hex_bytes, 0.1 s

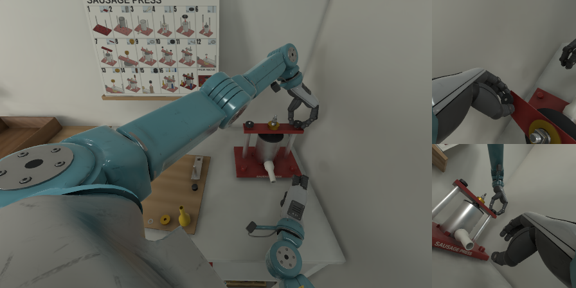R 239 469 312, 34 54 77, 37 -83 42, 40, tips 15 19 124, 21 74 125, 4 74 125. L 289 356 502, -1 100 0, -95 -1 32, 22, tips 15 -28 124, 24 -65 126, 6 -65 125. Base. Head 47 42. Camera 554, 0 67 74, 100 0 0

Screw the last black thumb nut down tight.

80080080080080080094A8008008008008008008008008007F47F67FD7F88027B5C587FF81D8018017E78008007E6800800800800800800
